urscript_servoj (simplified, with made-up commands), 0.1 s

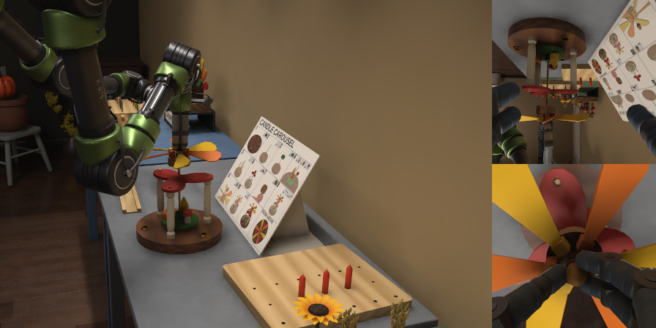R joints -14 6 124 22 -98 154, 472 -82 263, -4 -2 -100, -64 -77 4, 7, tips 0 -13 145, 12 10 146, -12 11 147. L joints 15 41 43 71 -83 151, 661 167 221, -33 -79 -51, 90 -43 9, 90, tips 0 54 145, 12 -53 146, -12 -53 146. Torso joints 705. Base. Camera -493 -1123 685, 73 61 -32, 65 -76 3
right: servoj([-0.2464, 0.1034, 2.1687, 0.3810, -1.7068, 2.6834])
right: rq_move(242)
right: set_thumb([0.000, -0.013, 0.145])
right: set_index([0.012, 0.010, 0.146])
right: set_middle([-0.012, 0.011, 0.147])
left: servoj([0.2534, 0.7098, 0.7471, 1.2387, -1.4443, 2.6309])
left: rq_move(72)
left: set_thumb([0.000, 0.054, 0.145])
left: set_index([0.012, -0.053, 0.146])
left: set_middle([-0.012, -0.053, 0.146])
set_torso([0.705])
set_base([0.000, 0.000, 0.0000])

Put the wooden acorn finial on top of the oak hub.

right: servoj([-0.2351, 0.0774, 2.1912, 0.3903, -1.6847, 2.6683])
right: rq_move(255)
right: set_thumb([0.000, -0.008, 0.143])
right: set_index([0.012, 0.007, 0.145])
right: set_middle([-0.012, 0.005, 0.144])
left: servoj([0.2533, 0.7104, 0.7462, 1.2386, -1.4441, 2.6307])
left: set_thumb([0.000, 0.055, 0.145])
set_base([0.000, 0.000, -0.0003])
